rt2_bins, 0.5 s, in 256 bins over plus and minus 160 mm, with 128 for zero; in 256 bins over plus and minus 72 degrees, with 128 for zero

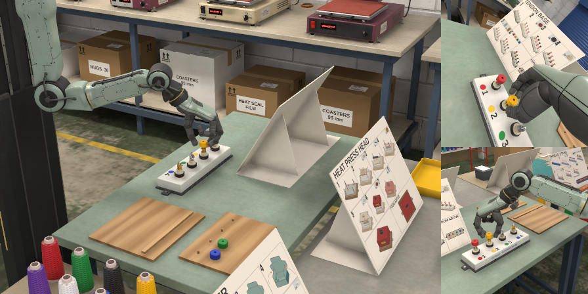R 456 267 99, 0 0 -100, 78 63 0, 30, tips 19 31 148, 31 81 150, 8 81 150, -13 48 80. Base. Camera 1587 -1248 988, -52 74 -43, 82 57 -2

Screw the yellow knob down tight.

0 128 127 128 128 128 188 188 128 128 128 128 128 128 128 128 128 128 128 128 128 128 128
